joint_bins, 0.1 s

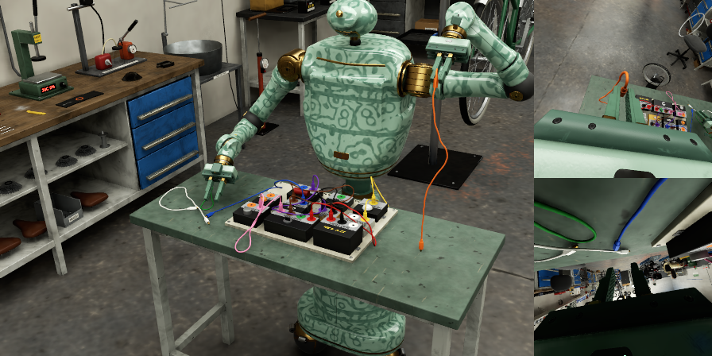R joints 2 39 -10 110 -163 48 -3, 510 -309 922, 80 20 -56, -24 97 0, 28. L joints 116 88 -50 129 138 -121 83, 347 388 1384, 78 -1 -63, 0 -100 2, 11. Torso joints 395. Base. Camera 1938 888 1877, -75 -50 -43, -54 84 -5

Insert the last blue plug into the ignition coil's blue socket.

131 125 125 119 131 121 125 66 128 128 128 128 128 128 128 0 128 128 128 128
